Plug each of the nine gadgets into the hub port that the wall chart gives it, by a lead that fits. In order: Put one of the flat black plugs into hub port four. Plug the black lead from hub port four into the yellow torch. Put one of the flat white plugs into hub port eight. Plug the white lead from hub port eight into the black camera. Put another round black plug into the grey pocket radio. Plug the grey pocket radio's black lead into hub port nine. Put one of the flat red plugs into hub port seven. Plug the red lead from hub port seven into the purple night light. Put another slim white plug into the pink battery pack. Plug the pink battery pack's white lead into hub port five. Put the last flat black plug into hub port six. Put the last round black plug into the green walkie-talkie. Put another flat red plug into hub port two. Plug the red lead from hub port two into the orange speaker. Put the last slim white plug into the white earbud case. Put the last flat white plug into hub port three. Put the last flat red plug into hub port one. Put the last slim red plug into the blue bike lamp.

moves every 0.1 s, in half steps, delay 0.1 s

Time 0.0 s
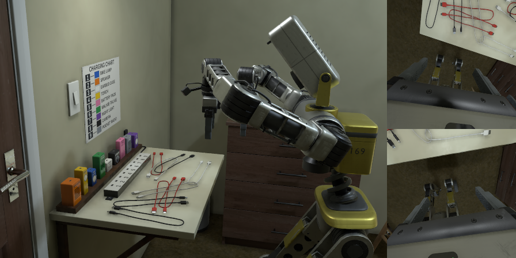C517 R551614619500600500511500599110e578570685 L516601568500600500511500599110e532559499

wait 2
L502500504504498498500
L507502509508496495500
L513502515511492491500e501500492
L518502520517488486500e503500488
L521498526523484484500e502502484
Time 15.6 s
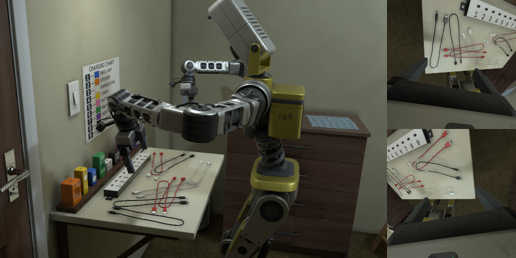C517 R494618697503593464521534592110e563569732 L460619545517594531521466592110e508570485

L498498504
R502500502
hold
R500500500
hold
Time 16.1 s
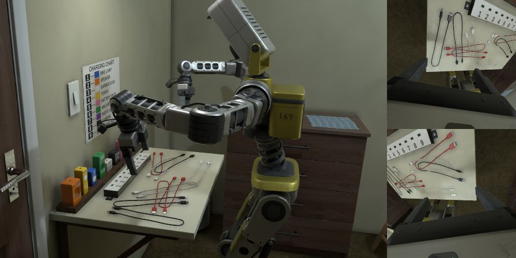C517 R492618695503593465519534592110e560570732 L461618543517594531519466592110e510569484

hold
R500500500500500500460 L500500500500500500460
R500500500500500500460 L500500500500500500460
R500500500500500500460 L500500500500500500460
R500500500500500500460 L500500500500500500460
R500500500500500500461 L500500500500500500477
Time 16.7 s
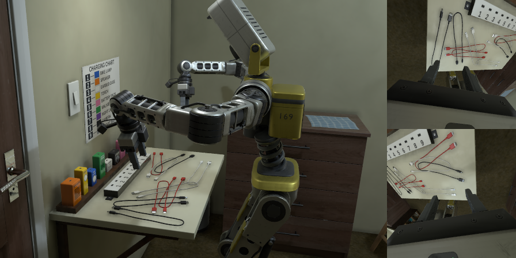C517 R492618695503593465518534592065e560570732 L461618543517594531519466592049e510569484

hold
hold
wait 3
L498504502498510498500
L496508502496522496503
L494514505493538495500
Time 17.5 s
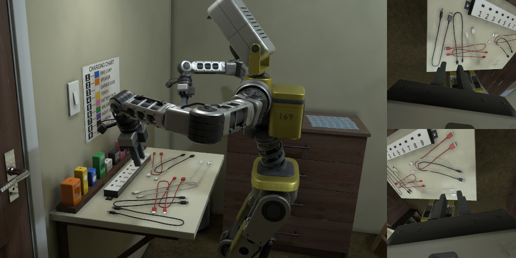C517 R492618695503593465518534592026e560570732 L461619543518594530521466592026e509569484

L494518505491550493500
L493520507489558491500
L491522507487562491500
L491522507485564493500
L491522507485562495500e452492549
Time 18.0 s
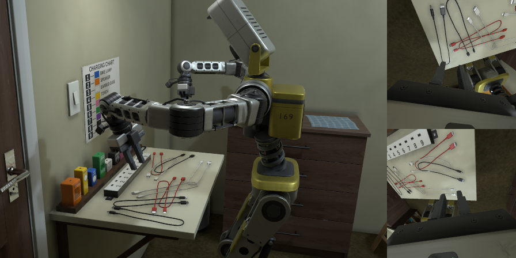C517 R492618695503593465518534592026e560570732 L459623545534594510558471576029e496569494

L491522507486562497500
L491522507484562500500
L493522507484562502500
L493522509486562501500
L493522507486562503500
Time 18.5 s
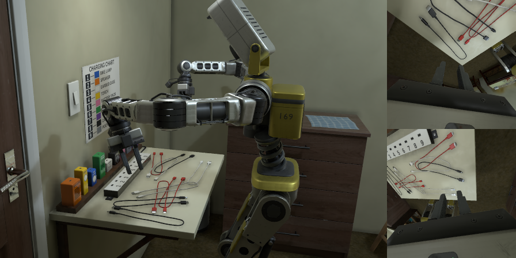C517 R492618695503593465518534592026e560569732 L457629547532592477591477535029e486568506

L491522507486562505500e484492526
L491522507487562507500
L491520507487564509500
L493522507489562509500
L493522507489562511500
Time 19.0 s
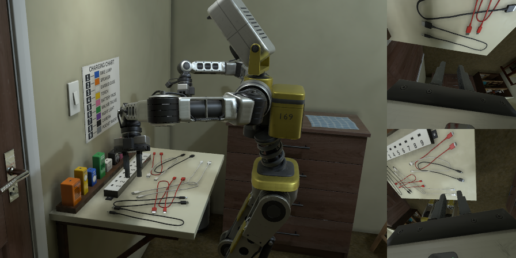C517 R492619695503593464518534592026e560570732 L454635549506588453597483481029e482568512

L491522507491562513500
L491522509493562513500
L491522507493562513500e507498489
L493522507495562515500
L493520507497562514500
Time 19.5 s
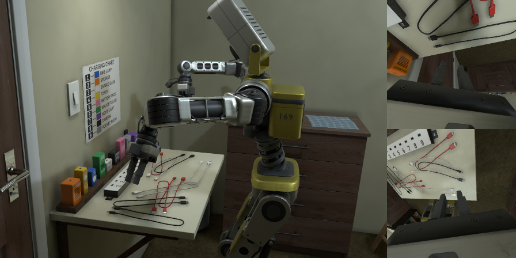C517 R492618695503593464518534592026e560570732 L452641551468582453573489432029e482568511

L491522507499562514500
L491522507502562516500e539528446
Re500498500 L491522507502562516500e556542432
L491522507504562516500e569542425
L491522507505562514500e574530433
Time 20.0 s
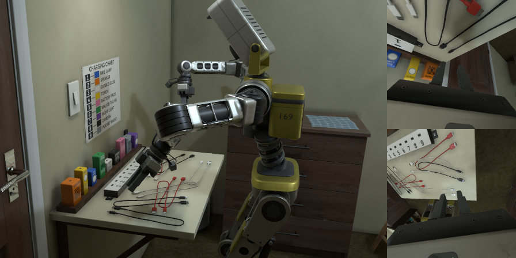C517 R492618695503593464518534592026e560569732 L450647553437575480525495403029e491574499

L489522507507560513500e573518443
L488526505507554513500e564516456
L486538503505538510500e534514477
L486546503503522506500e504518500
L488542505502510502500
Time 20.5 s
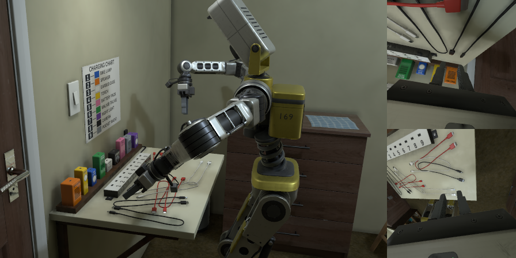C517 R492618695503593465518534592026e560570732 L447654554428568517476500403029e506580486

L492530503
L496514500500500500500
L498504500
hold
hold
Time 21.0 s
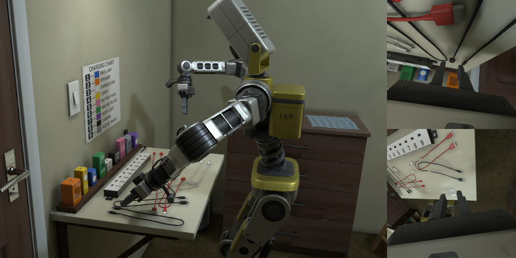C517 R492618695503593465518534592026e560569732 L445661555429567521472500404029e504582488

hold
L494502501
L488506501500500500496
L480512502
L476516504
L476518504
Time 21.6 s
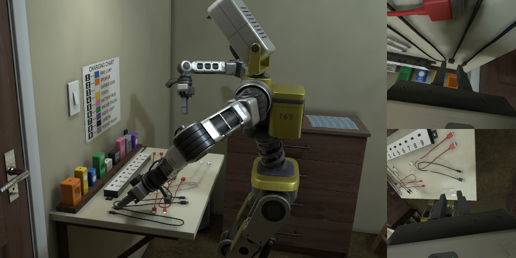C517 R492618695503593465518534592026e560569732 L442663555429567521472500404025e503583489

L482518504
L490514503
L496510500
L498506500
hold
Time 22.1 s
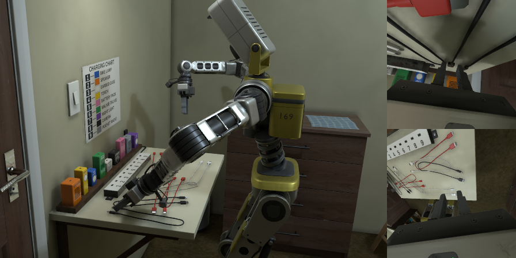C517 R492618695503593465518534592026e560569732 L439666556429567521471500404025e500585492

L498506498500500500475
hold
hold
hold
hold
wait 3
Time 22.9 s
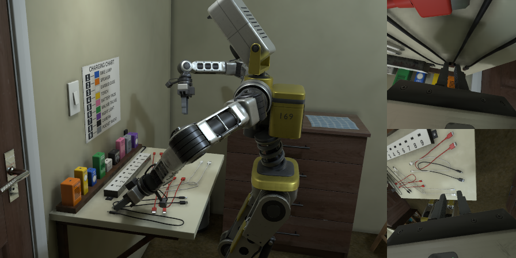C517 R492618695503593464518534592026e560569732 L439666556429566522471501404015e500585492

L498496498
L500482496498498498500
L501454492502494496500
L507424485505488491500
L514398477509482485500
L517384470512476481500
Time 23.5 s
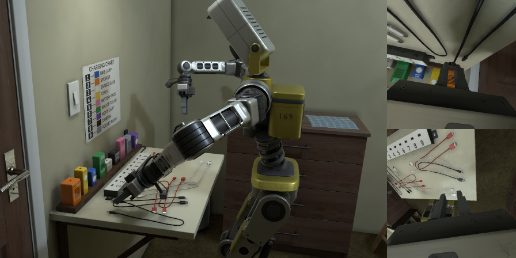C517 R492618695503593464518534592026e560569732 L440657554430568520476503403015e503580488

L521376468514470479500
L523374466514468479500
L523374464514470477500
L523374464514470477500
L523374466516470476500
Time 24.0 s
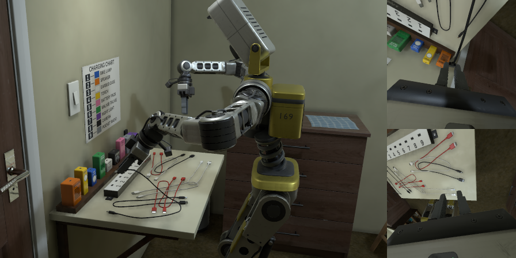C517 R492618695503593464518534592026e560569732 L445624546440579512503517402015e519572480

L523374466516470476500
L523372464514468477500
L521372464514468477500
L521374466514468477500e479460512
L524378474514468477500e474448519
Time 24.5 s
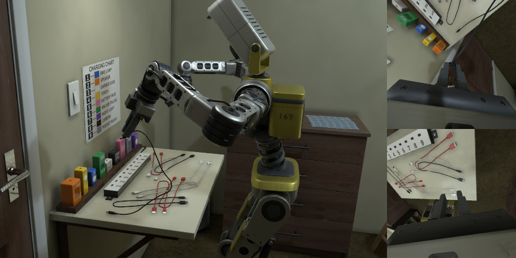C517 R492618695503593464518534592026e560569732 L451591536454588509534527410015e520567480

L530394503514468477500
L536418541516468476500
L542442580514468477500
L546458606514468477500
L550466620516468476500e459432554
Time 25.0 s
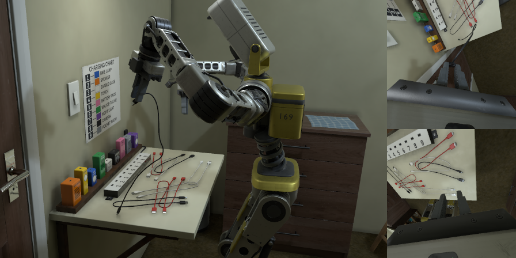C517 R492618695503593465518534592026e560570732 L460566542471595511563528428015e511553487

L550468622516468476500e465432558
L552468622516470476500e466438564
L552468622516470476500e470442569
L550468624518468476500e477444571
L550468624518468478500e481446574
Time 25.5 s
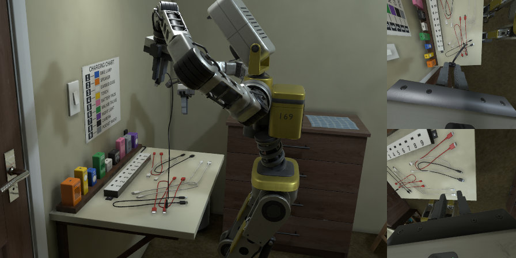C517 R492619695503593465518534592026e560570732 L474557574487598518586520452015e501536503

L550468624518470478500e485450576
L547470616516472478500e489458573
L529480574511482485500
L511492527506492495500
hold
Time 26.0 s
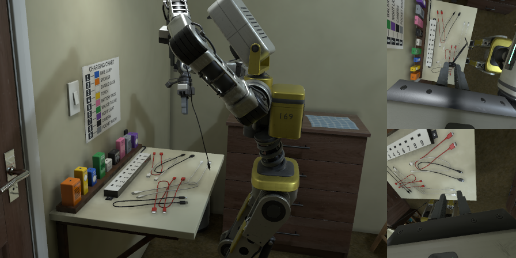C517 R492619695503593464518534592026e560570732 L486549603500596528597507477015e498524521

hold
L498500500
hold
L498500500
L496500500
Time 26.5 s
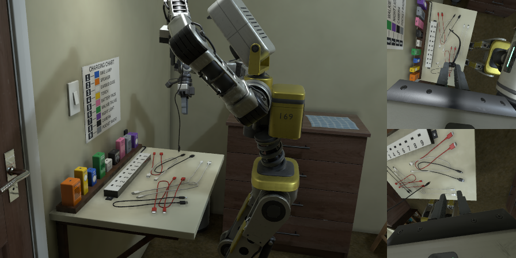C517 R492618695503593464518534592026e560570732 L486549603499596529597507478015e498524521

hold
hold
hold
hold
hold
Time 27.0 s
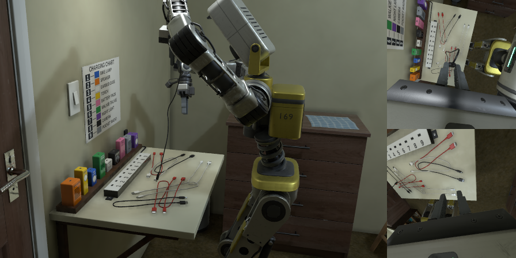C517 R492618695503593465518534592026e560570732 L485549603499596529597507478015e498524521

hold
hold
L514500539505490491500
L523508570509482485500
L508542562507484487500e487500527
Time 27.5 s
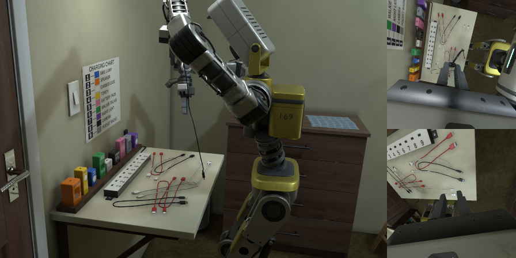C517 R492618695503593465518534592026e560570732 L486549605500595530598506481015e497524523

L483578528505490493500e482520498
L464606499e472540479
L457618488502498500500e469548475
L453622488500494500500e472548479
L449620493500484500500e477542488
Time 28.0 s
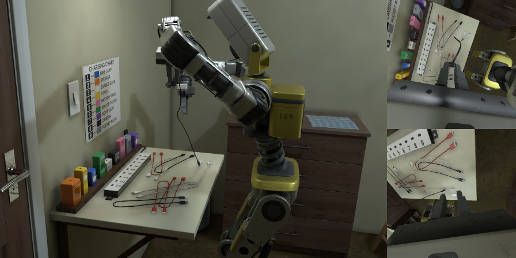C517 R492618695503593465518534592026e560569732 L482570613504594534599500489015e491530524

L443614497498468498500e480530500
L440610502498452498500e481520514
L438608506496442498500e479514528
L436608508496438498500e478514538
L434606508496438498500e477514550
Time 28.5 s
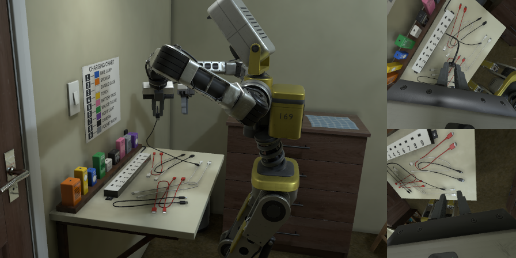C517 R492618695503593465518534592026e560569732 L467601612494595532597498522015e485538525

L432606508498438500500e473520559
L432606506498436500500e472526565
L434606506496436498500e468544565
L434598508496438498500e469558559
L435586510498438500500e473568555
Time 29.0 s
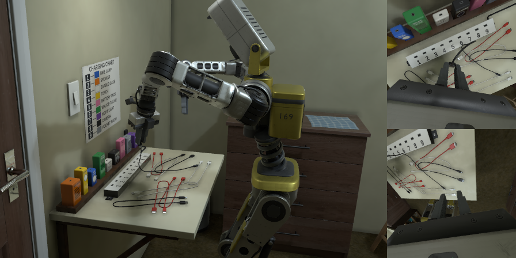C517 R492618695503593465518534592026e560569732 L450630614481596521570498572015e478545541

L437566510498438500500e479568550
L443546511498442498500e487552551
L457528510498456498500
L473516507498472500500
L486506501498486502500
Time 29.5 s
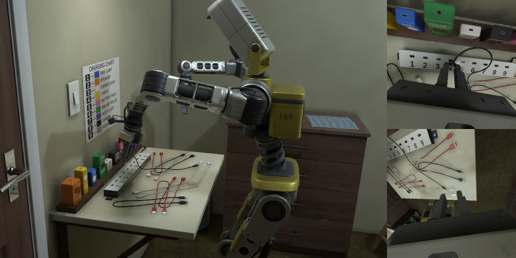C517 R492618695503593465518534592026e560569732 L435646617475597507526499597015e473560554

L496500500500494500500
hold
L500498500500500500500
hold
hold
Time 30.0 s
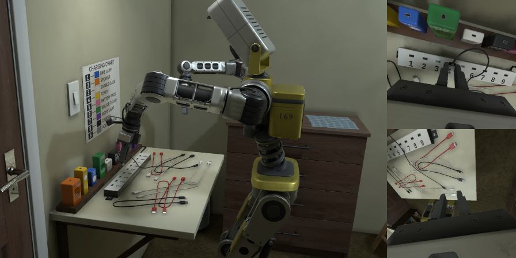C517 R492618695503593465518534592026e560569732 L433647617475597505520500598015e473561556

hold
hold
hold
hold
L502500500
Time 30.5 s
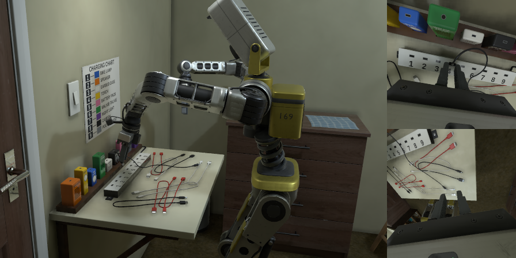C517 R492618695503593464518534592026e560569732 L433647617475597505520500598015e473561556

hold
L500500500
hold
hold
hold
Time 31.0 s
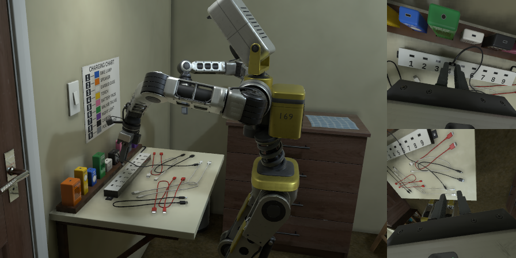C517 R492618695503593465518534592026e560569732 L433647617475597505520500598015e473561556

hold
hold
hold
hold
hold
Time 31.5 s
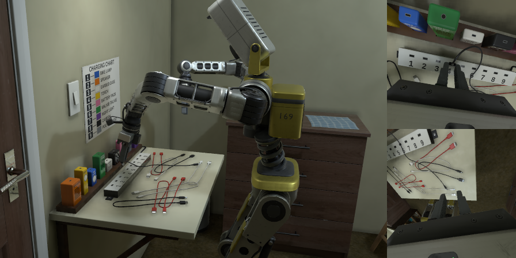C517 R492618695503593465518534592026e560569732 L433647617475597505520500598015e473561556

hold
hold
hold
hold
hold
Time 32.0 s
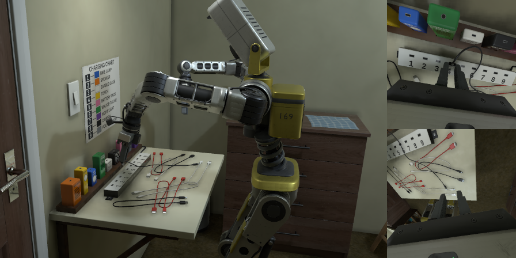C517 R492618695503593465518534592026e560569732 L433647617475597505520500598015e473561556

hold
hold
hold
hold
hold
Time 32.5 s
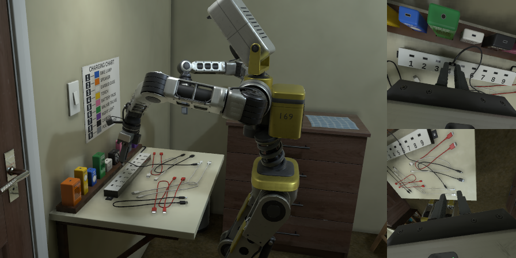C517 R492618695503593465518534592026e560569732 L433647617475597505520500598015e473561556

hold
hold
L500504500501500506500
L502508500504500516500e499500492
L504516500507500527500e498506482
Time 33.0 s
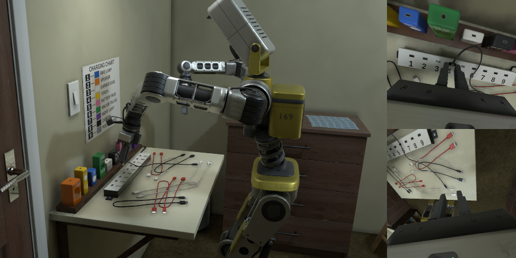C517 R492618695503593465518534592026e560569732 L433647617473596505520500598015e473560556

L506522497507500535500e496520476
L508524499508500539500e494538476
L506522501510498541500e495544484
L504516502509498533500
L502510502506500522500
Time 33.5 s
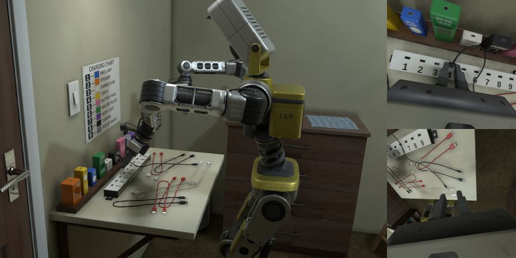C517 R492618695503593464518534592026e560570732 L435653617445583511519500598015e472567551

hold
hold
hold
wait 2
L500500500500500502500
hold
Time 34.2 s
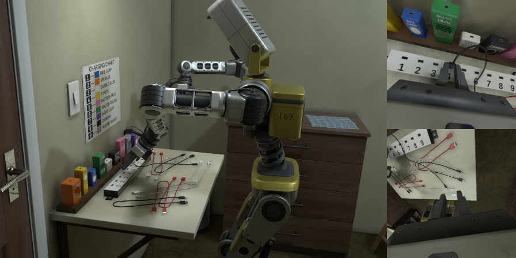C517 R492618695503593465518534592026e560570732 L435654617437577513519499598015e471570551

hold
hold
L500504500
L502508500
L502510498
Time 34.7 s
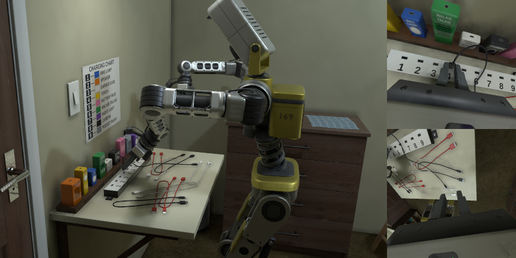C517 R492618695503593465518534592026e560570732 L435654617437576513519499598015e471570551

L500512498
L500516500
L502522500e498522500
Re498504500 L502526500e499530494
L504528498e501534490
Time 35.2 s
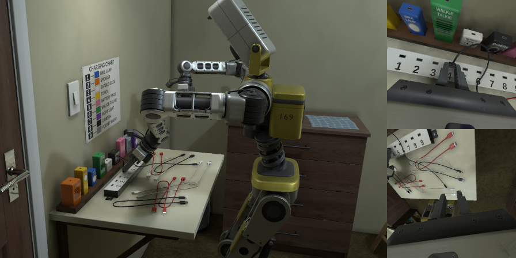C517 R493618695503593465518534592026e560570732 L435657617435575513519499598015e471573551

L504530498e501526494
L506526497e500512504
Le500510502
L504524498
L502512498
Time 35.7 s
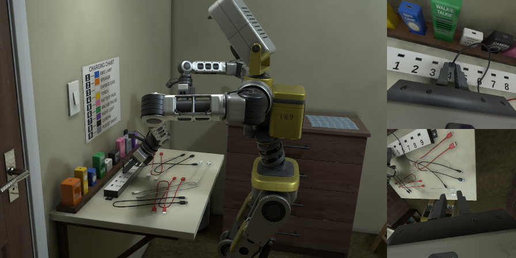C517 R493618695503593465518534592026e560570732 L435658617434574513519499598015e471577550

L500500498
L500498500
hold
L500498500
hold
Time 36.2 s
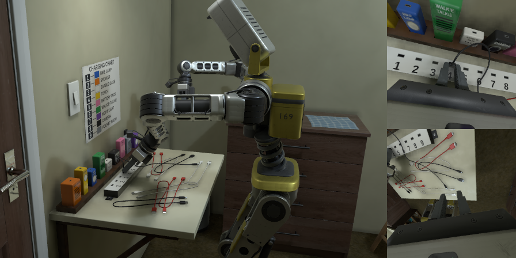C517 R492618695503593464518534592026e560570732 L435658617437576513519499598015e471576550

hold
L500498500500500500510
hold
hold
hold
L504498498
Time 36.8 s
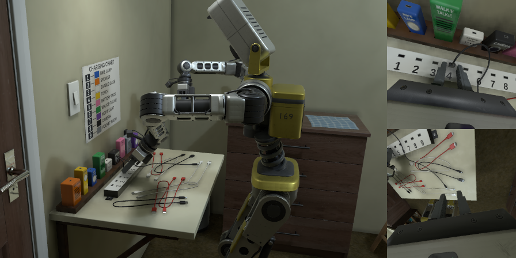C517 R492618695503593465518534592026e560570732 L435658617437576513519499598025e471576550

L508490497
L518478496
L532466495
L547458491e501468486
L559452488500500498500e503462490
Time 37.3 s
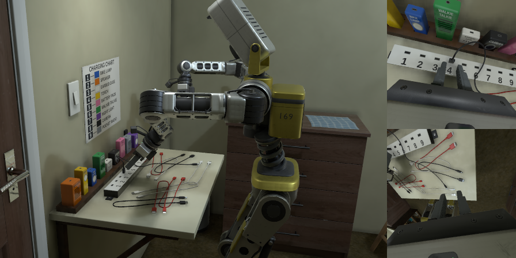C517 R492618695503593464518534592026e560570732 L440652616437576513519499598025e471573548

Re498498498 L568456498499498490500e502462498
L572464513498496478500
L569478534499492466500
L567494552497490452500
L567498566498490442500
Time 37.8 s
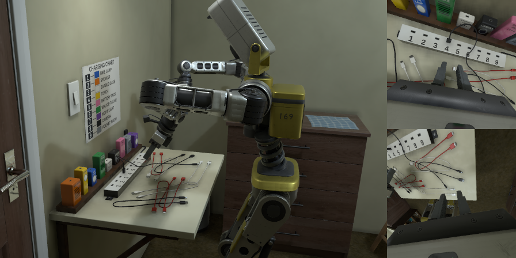C517 R492618695503593465518534592026e560569732 L458643619452587510515497599025e472565548

L567500570500490438500
L567502568500488438500
L567506568498488438500
L567512568498488440500
L567520566498488440500
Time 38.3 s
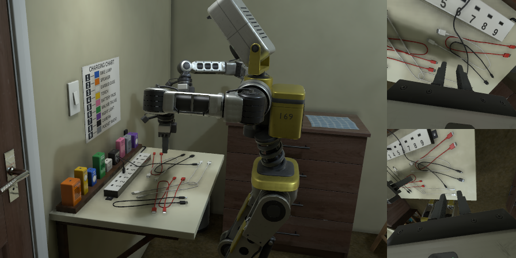C517 R492618695503593465518534592026e560570732 L476644638505600507501493600025e472573562

L564524564500488440500
L564526564500488440500e531564569
L562528562498488442500
L558530559499490448500
L549536546500492458500
